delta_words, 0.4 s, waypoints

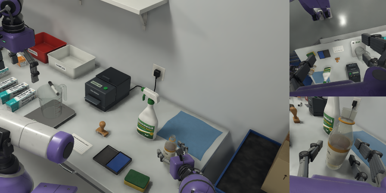R 221 1007 950, -27 31 91, 96 0 29, 88. L -358 595 866, 0 100 0, -82 0 57, 128. Camera 1071, 6 60 80, 99 -11 0

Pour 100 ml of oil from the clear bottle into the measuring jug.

R right 1 up 1 tipaway 0 close 55 L right 0
